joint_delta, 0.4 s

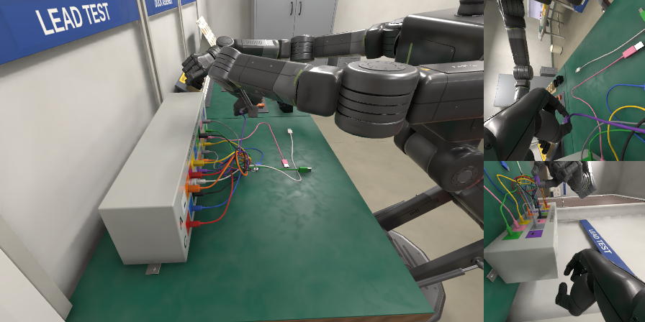R joints 80 41 -65 52 140 -47 -121, 736 -249 163, 78 27 -57, -4 93 38, 6, tips 17 32 106, 18 62 108, 6 43 74, -10 40 66, -21 39 59. L joints 97 13 -92 62 138 -65 -122, 552 -89 125, 33 -51 -79, 83 55 0, 2, tips 14 -35 124, 17 -59 125, 7 -45 63, -10 -43 56, -22 -41 51. Torso joints 221. Base. Camera 572 622 431, -2 -83 -56, -100 4 -2

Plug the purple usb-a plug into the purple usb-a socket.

R500500499501499501501499t500499500i500500500m500500500r500500500l500500500 L496437495425511487472498t506471488i504528487m500500500r500500500l500500500 B500500500
